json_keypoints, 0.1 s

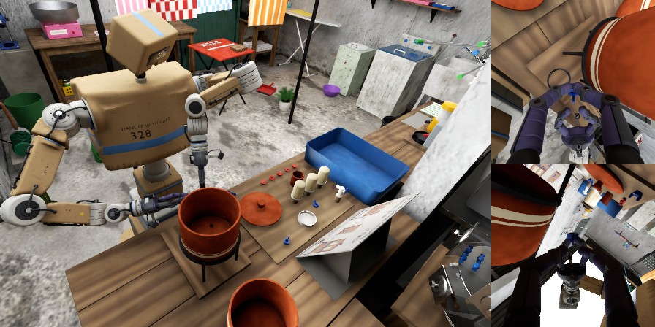R 348 -30 173, 39 91 15, -77 41 -48, 15, tips 0 -16 146, 0 16 146. L 373 36 194, 46 -21 -86, 73 -46 50, 0, tips 0 6 145, 0 -7 146. Base. Camera 953 -304 907, -56 52 -65, 62 78 9
{"right": {"points": [301.2, -139.1, 154.8, 361.9, -37.5, 181.4, 334.6, -22.8, 164.3], "thumb": [0.0, -16.3, 146.2], "index": [0.0, 15.7, 146.5]}, "left": {"points": [317.7, 60.6, 297.1, 380.5, 31.3, 198.7, 365.8, 40.4, 188.6], "thumb": [0.0, 6.3, 144.6], "index": [0.0, -7.4, 145.6]}, "base": [0.0, 0.0, 0.000]}

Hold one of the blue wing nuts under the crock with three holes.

{"right": {"points": [304.3, -130.4, 155.8, 365.0, -29.1, 183.7, 338.3, -14.3, 165.6], "thumb": [0.0, -16.0, 146.1], "index": [0.0, 15.5, 146.4]}, "left": {"thumb": [0.0, -18.5, 129.7], "index": [0.0, 29.6, 118.6]}}
